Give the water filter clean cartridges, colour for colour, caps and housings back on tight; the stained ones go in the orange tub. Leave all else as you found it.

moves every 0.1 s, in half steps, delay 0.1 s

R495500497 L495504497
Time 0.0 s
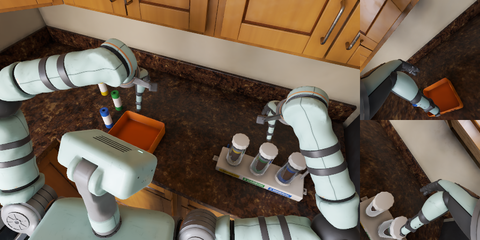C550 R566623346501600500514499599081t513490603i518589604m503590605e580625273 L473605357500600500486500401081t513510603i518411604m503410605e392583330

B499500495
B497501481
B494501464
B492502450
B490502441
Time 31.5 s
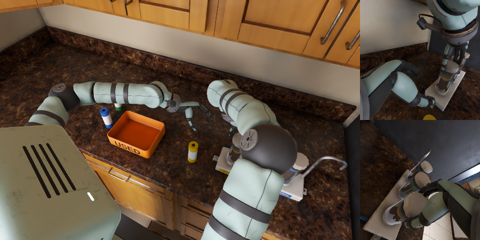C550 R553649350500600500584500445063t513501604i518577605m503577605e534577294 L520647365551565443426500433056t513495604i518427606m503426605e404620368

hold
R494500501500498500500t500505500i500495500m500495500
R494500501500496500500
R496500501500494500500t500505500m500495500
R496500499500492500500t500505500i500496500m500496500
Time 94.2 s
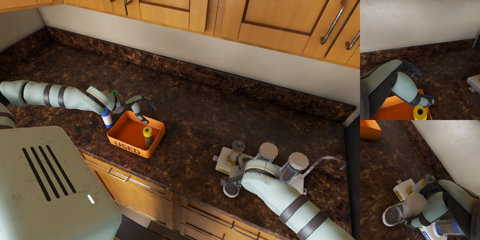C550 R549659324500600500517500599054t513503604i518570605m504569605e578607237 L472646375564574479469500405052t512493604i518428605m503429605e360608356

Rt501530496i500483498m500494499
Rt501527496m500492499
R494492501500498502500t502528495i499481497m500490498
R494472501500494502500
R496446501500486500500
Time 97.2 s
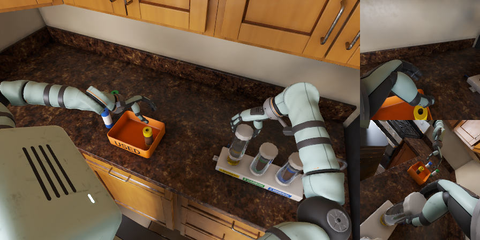C550 R553642350499600498404500527050t513507604i518570605m503570605e568615278 L472646375564574479469500405052t512493604i518428605m503429605e360607356

R495536497500478498500
R495522497500514498500
R496508499500564498500
R496502499500594500500
R498502498500604500500e536486418
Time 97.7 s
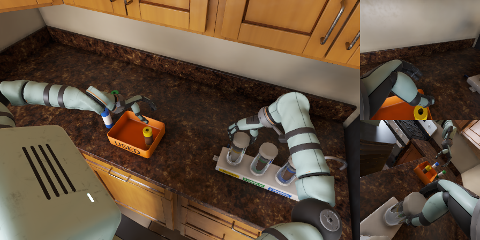C550 R553649350500600498410501544050t513506604i518569605m503569605e572618270 L472646375564574479469500405052t512493604i518428605m503429605e360607355

R498502500500606500500
R498502500500606500500
R498502500500606500500
R498504498500606500500
R498504498500606500500
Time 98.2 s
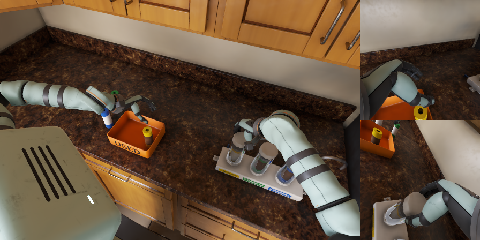C550 R553649350498600499488501599050t513507604i518570605m503569605e576608258 L472646375564574479469500405052t512493604i518428605m503429605e360608355

R498502498500604500500
R498502498498606498500
R496504499498606498500
R496502499500606500500
R496502499500606500500
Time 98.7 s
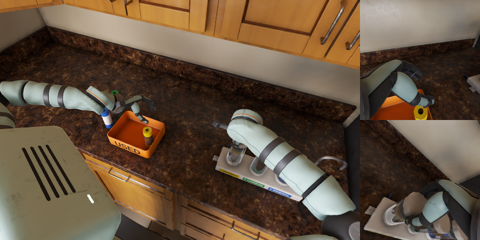C550 R553649350498600501570501571050t513507604i518569605m503569605e571600268 L472646375564574479469500405052t512493604i518428605m503429605e360608356

R496502499498606498500
R496504499496606499500
R493506497496600501500e418442561
R493506495498592500500e390422559
R493502497500582500500e383436552
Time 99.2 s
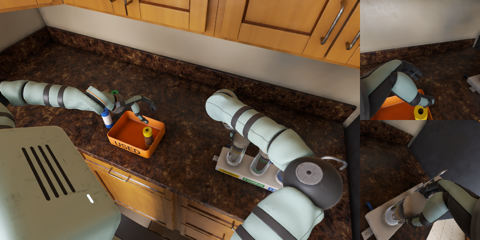C550 R553649350500600501598501481050t513507604i518569605m503569605e552586287 L472646375564574479469500405052t512493604i518428605m503429605e360608356

R496500501502550500500e426474535
R496500501502518500500t500528495m501491499
hold
hold
R496502501498498500500t501521498i499486499m500493499
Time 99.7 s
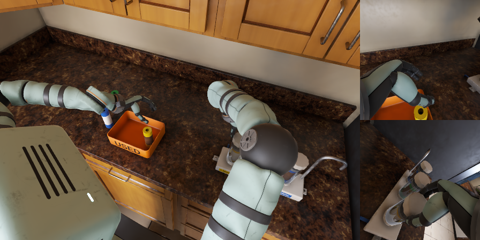C550 R553649350500600502583501445050t512506604i518569605m504569605e534576294 L472646375564574479469500405052t512493604i518428605m503429605e360608356

R494502503496496501500t500507500i500495500m500498500
R494500503498494500500t500499500i500501500m500501500
R496502503500492500500t500498500i500501500m500501500
R496502501500478500500t500498500i500501500m500501500
R496500501500458500500t500498500i500502500m500502500
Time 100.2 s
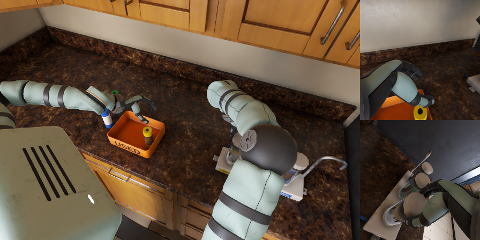C550 R553649350500600500586500448054t512505604i518572605m504571605e534576294 L472646375564574479469500405052t512493604i518428605m503429605e360608356

R496500501500428502500t500495500i500505500m500505500
R496502499500402502500i500506500m500507500
R496502499500390500500t501498500i500504500m500505500
R496500499500390500500i500501500m500502500
R496500499500390500500
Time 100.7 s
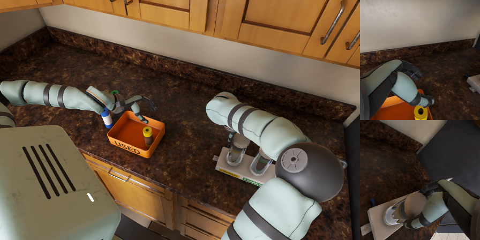C550 R553649350500600500598500519065t512500604i518577606m503578605e549575281 L472646375564574479469500405052t512493604i518428605m503429605e360608356

R496502499500388502500t500501500
R496502499500388502500
R495500497502390502500
R497500496502392502500
R498502498500394502500
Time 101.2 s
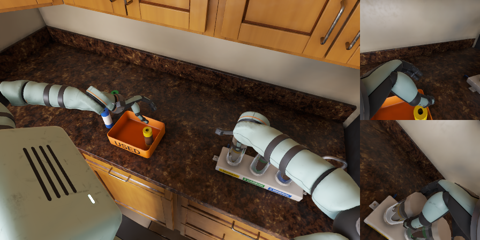C550 R552649350500600499532501595064t513501604i518577606m503578605e568587261 L472646375564574479469500405052t512493604i518428605m503429605e360608356

R498502500500392502500
R498502500501390504500
R496502499501390504500
R494500499501388504500
R494500499500388502500e481574586
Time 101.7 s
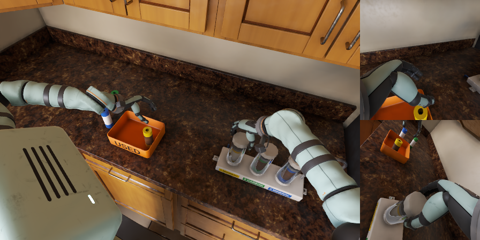C550 R553649350501600499435501576064t513501604i518577606m503578605e573602262 L472646375564574479469500405052t512493604i518428605m503429605e360608356

R496502499500392502500e466580596
R497506496500430500500
hold
R495502497500496498500
hold
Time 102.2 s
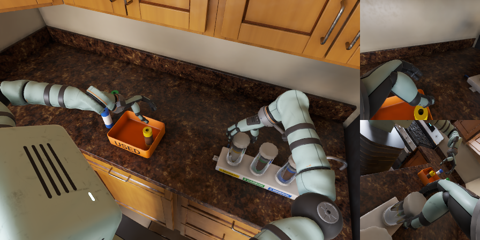C550 R553649350499600500401499513064t513501604i518577606m503578605e568615278 L472646375564574479469500405052t512493604i518428605m503429605e360607356

hold
R496500499498502498500t500503500i500499500m500498500
R496500499498504498500t500505500i500496500m500495500e500514502
R494500499500508500500t500505500e504518497
R496502499500512500500t500505500i500496500m500495500e505516493
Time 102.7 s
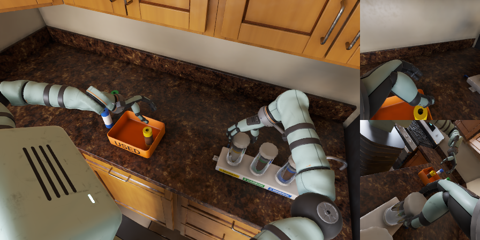C550 R553649350500600500401500514060t513503604i518576605m503576605e568615279 L472646375564574479469500405052t512493604i518428605m503429605e360608356

R497500496500524500500t500501500i500496500m500496500
R495502497500542500500t500503500i500499500m500499500
R494502499500572498500t501513500i500493500m500497500
R496502499498598498500t502523497i499487499m500494499
R496500499500610500500t503527496i499484499m500492499
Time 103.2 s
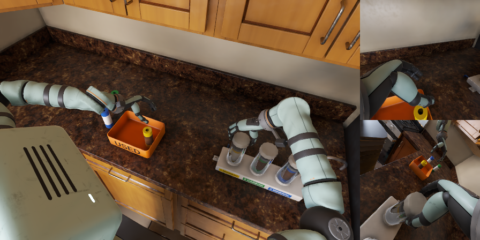C550 R553649350501600499412501548053t512506604i518572605m503572605e572617270 L472646375564574479469500405052t512493604i518428605m503429605e360608356

R496502499502612500500t503527495i499483498m500490498
R494502501500610500500
R494502501500610500500t503522496i499485498
R494502501500612500500t503519498i500487499m500492499
R494502501500612498500t503516498i500490499m500494499
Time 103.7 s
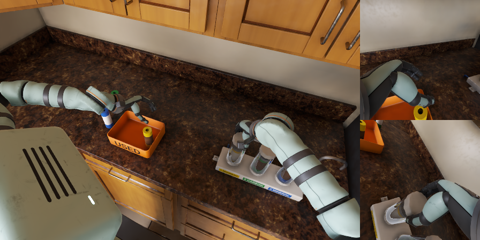C550 R553649350499600499507501600050t512508604i518571605m503571605e575605259 L472646375564574479469500405052t512493604i518428605m503429605e360608355

R494502501500612498500t502512500i500493500m500496500 L496502501
R496502501500612498500t502509500i499495500m501497500
R496502501500612498500t502507500i499496500e456454567
R496502501498612498500t502511500i500494500m500496500e440442572
R496500501498612498500t503518498i500489499m500494499
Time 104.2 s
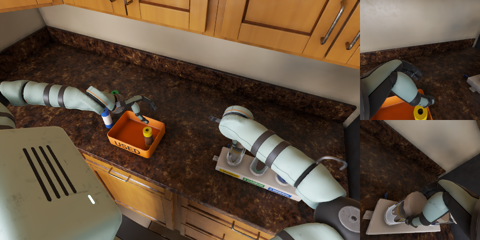C550 R553649350498600501590501543052t512507605i517572605m503571605e563592277 L472646375564574479469500405052t512493604i518428605m503429605e360608356

R496502501497610496500t503526495i500484498m500491498
R496504499495606497500t504528495i499482498m500490498e405450569
R496504499496600499500t504525496i499485499m500491499e376438565
R498498500502568498500t503521497i499487499m500493499e408462544
R498496502504528497500t501517498i499489499m501494499
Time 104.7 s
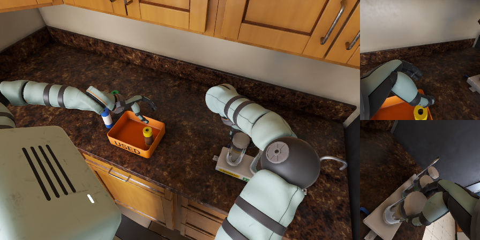C550 R553650350499600499590501456050t513508604i518571605m503571605e540579292 L472646375564574479469500405052t512493604i518428605m503429605e360607356

R498498500500506498500t501512499i500491499m501495499
Rt502510500i500493500m501496500
Rt502508500i500495500
R496498501500494500500t501504500i500498500m500499500
R496500501500488500500t500501500i500501500m500501500
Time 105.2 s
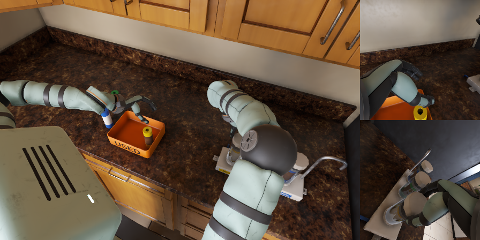C550 R553650350500600500583500445052t512507605i518572605m503571605e534577295 L472646375564574479469500405052t512493604i518428605m503429605e360608356

R496500501500472500500t500499500i500501500m500501500
R496498499500454500500t500499500i500501500m500502500
R496500499500428500500t500498500i500502500m500502500
R496502499500404500500t499495500i500504500m500505500
R496502499500394500500t500494500i500504500
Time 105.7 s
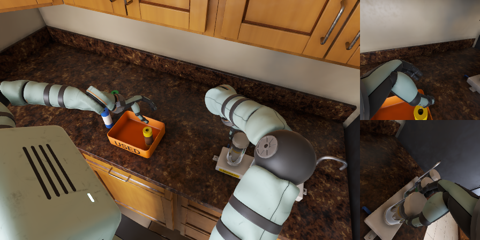C550 R553649350499600500598501479056t512505605i518574605m503574606e541575288 L472646375564574479469500405052t512493604i518428605m503429605e360608356

R496500499500392500500t500496500m500503500
R496500499500392500500t501499500
R496500499500390502500
R498502498500390502500e570552415
R498502498502390502500
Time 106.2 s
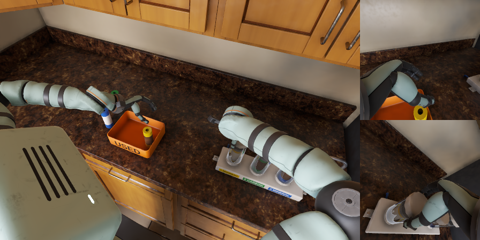C550 R552649350499600499568501573064t513501605i518578605m503578606e563583268 L472646375564574479469500405052t512493604i518428605m503429605e360608356

R498500498502392502500
R498500498500392502500
R498502498500392502500
R498502498501390504500
R496502499501390504500
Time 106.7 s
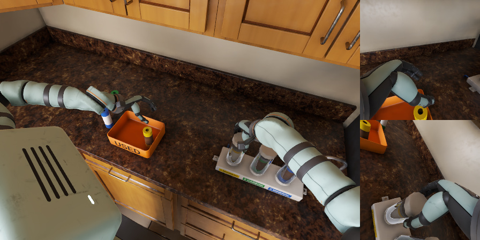C550 R553649349501600499472502596064t513501605i518578605m503578606e572595258 L472646375564574479469500405052t512493604i518428605m503429605e360608356

R494502501501390504500
R494500499500390502500i500499500e482572584
R496500499500392502500e467578592
R497506496500428500500
R495506497500472500500
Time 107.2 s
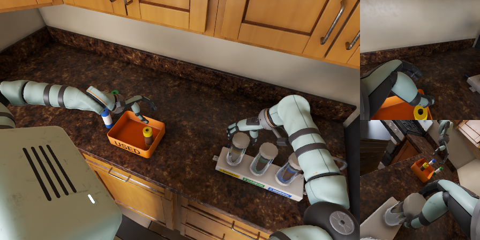C550 R553649350499600500402499519064t513501605i518577605m503578606e568614278 L472646375564574479469500405052t512493604i518428605m503429605e360608356

R495502497500494498500
hold
Rt500501500i500498500m500499500
Rt500504500i500495500m500495500e499514504
R496500499498504498500i500495500
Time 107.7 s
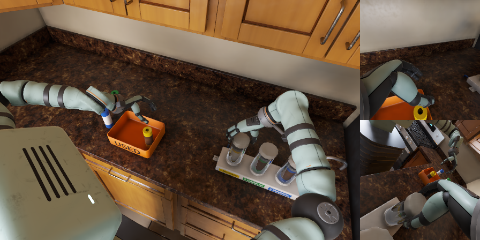C550 R553649349500600500401500512063t513501605i518576605m503577606e568614279 L472646375564574479469500405052t512493604i518428605m503429605e360607356

R495502497498508498500t500504500i500495500m500495500
R495500497500510500500t500504500m500496500e505514493
R495500497500522500500t500501500e510518484
R496502499500538500500t501508500i500495500
R496502499500566500500t502518499i500488499m500495499
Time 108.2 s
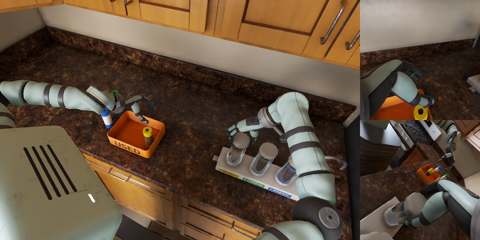C550 R553649349500600499404501526054t512505605i518571605m503571606e570617275 L472646375564574479469500405052t512493604i518428605m503429605e360607356

R496502499500594498500t503528496i499483498m501492498
R496502499500608498500t503526496
R496502499500610500500t503526495i499482497m500490498
R496502499500612500500t503523497i499483498m500491499
R496502499500612498500t503520498i500485499m500492499
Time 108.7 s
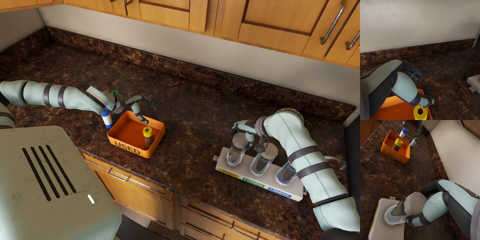C550 R553650350500600498453501588051t512508604i518571605m503571605e576613260 L472646375564574479469500405052t512493604i518428605m503429605e360607356

R496502499500610498500t502516498i500487499m501493499
R496502499500610500500t502512499i500490499m500495499
R496502499500612500500t502509500i499492500m500496500
R496502499500612498500t502508500e468458557
R496502499497612496500t502510500i499490500m500495500
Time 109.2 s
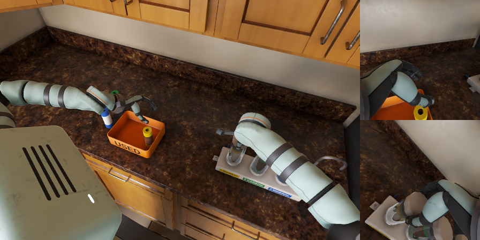C550 R553650350498600500553501585052t512507604i518571605m503571605e573602264 L472646375564574479469500405052t512493604i518428605m503429605e360607356

R496502499497612496500t502516499i499487499m500493499e444446571
R496502499498612498500t502522497i499483498m500491499
R498500498498612498500t502523497i499482498
R495502497498604498500t502522497i499483498e419456565
R493504495496594499500t501521497i500485498e392442563
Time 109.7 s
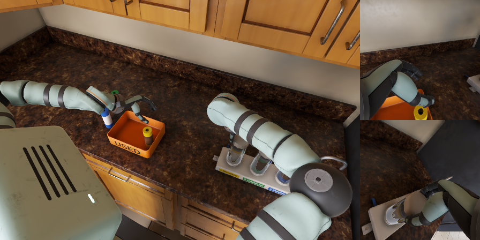C550 R553650350498600501600502496051t513507605i518571605m503570605e555588284 L472646375564574479469500405052t512493604i518428605m503429605e360608356

R495500497498576498500t500519498i500486499m501493499e394452550
R496498501502542498500t498517498i499487499m501494499
Rt498516499i499488499m501495499
Rt500515499
hold
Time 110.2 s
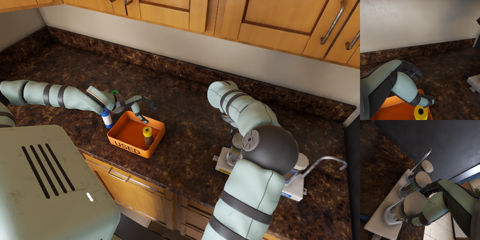C550 R553650350499600501584501445051t513507605i518571605m503571606e535577294 L472646375564574479469500405052t512493604i518428605m503429605e360607356

R496498499500498498500t500510500i500493500m500497500
R496498501500492498500t500502500i500499500m500499500
R496498501498482500500t500499500i500501500m500501500
R496498499500464500500t500499500i500502500m500502500
R496500499500442500500t500498500i500502500m500502500
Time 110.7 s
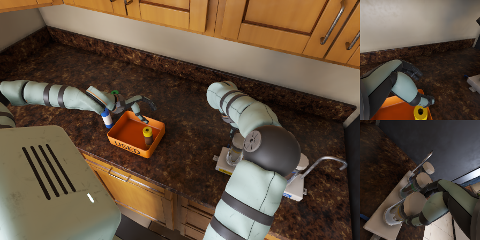C550 R553650350500600500587500451053t513506605i518572605m503571606e536577294 L472646375564574479469500405052t512493604i518428605m503429605e360607356

R496500499500416500500t500498500i500503500m500503500
R496502499500398500500t499496500i500504500m500505500
R496500499500392500500t499497500
R496500499500392500500
R496502499500392502500e586546412
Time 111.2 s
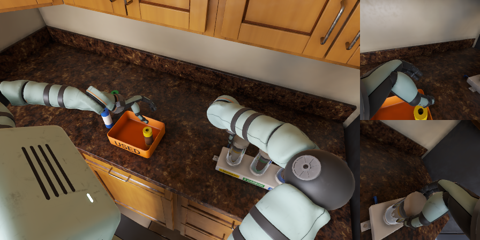C550 R553650350500600499596500529062t513502605i518576606m503576606e552577279 L472646375564574479469500405052t512493604i518428605m503429605e360607356

R496502499500390502500
R496502499500390502500
R498500498502392502500
R500502498502394502500
R498502498500394502500
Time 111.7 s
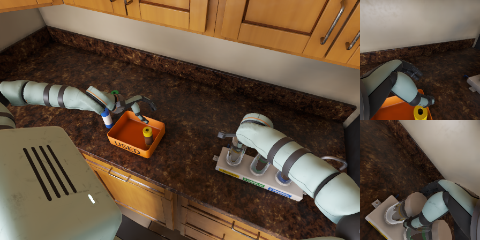C550 R552650350500600499523501597063t513501605i518577606m503577606e569589260 L472646375564574479469500405052t512493604i518428605m503429605e360608356

R498502500500394502500
R498502500501392504500
R496502499501390504500
R494500499500390502500e490566568
R494500499500390500500e476574584
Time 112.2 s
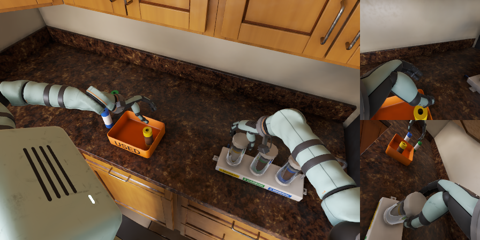C550 R553649350500600500429501571063t513501605i518577606m503577606e573603263 L472646375564574479469500405052t512493604i518428605m503429605e360608356

R495504497500404500500e468566584
R497506496500444500500
hold
R495502497
hold
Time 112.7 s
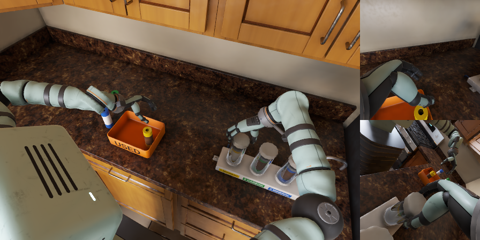C550 R553650350499600501401499513063t513501605i518577606m503578606e568615278 L472646375564574479469500405052t512493604i518428605m503429605e360608356

hold
R496502501498502498500m500499500
R496502501498504498500t500504500i500496500m500496500e498514502
R494502499500506500500e502520500
R495502497500512500500i500496500m500495500e505518495
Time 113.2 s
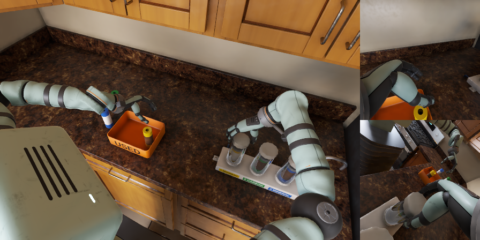C550 R553650350500600499401501514062t513502605i518576606m503577606e568615279 L472646375564574479469500405052t512493604i518428605m503429605e360608356

R497502496500526500500t500504500i500496500m500495500
R495502497500544500500t500502500i500499500m500499500
R496502499500572498500t501512500i500493500m500497499
R496500499500598498500t502522498i499487499m500494499
R496500499500608500500t503526496i499483498m500491498e526472421
